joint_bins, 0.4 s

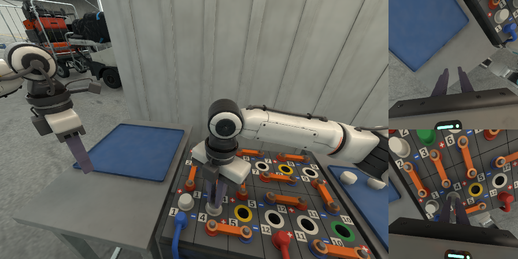R joints 84 32 -79 109 88 -99 125, 409 -103 57, 0 0 -100, -75 -67 0, 14. L joints 98 43 -81 89 -85 105 -4, 500 242 150, 0 0 -100, -77 -64 0, 30. Torso joints 312. Base. Camera 159 -12 461, 83 -11 -55, -13 -99 0

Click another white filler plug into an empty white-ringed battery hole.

130 131 130 129 131 126 126 99 128 128 128 128 128 128 128 59 129 128 128 128
